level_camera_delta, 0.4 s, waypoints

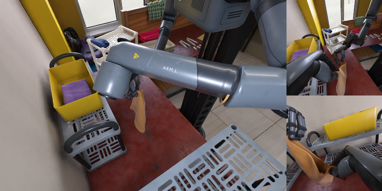R -61 527 481, 21 59 -78, -97 2 -25, 0, tips 17 37 124, 24 51 125, 6 50 125, -13 47 121. L -46 394 363, 42 89 19, 59 -11 -80, 0, tips 15 -39 124, 24 -52 125, 6 -46 124, -13 -47 121. Base. Camera 743, -2 75 66, 100 3 0

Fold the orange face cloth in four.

R491486529524500511500t502522491i499486494m500493496r500500500 L500517505494478502500t504479492i499514494m500503499r500500500 B500500501
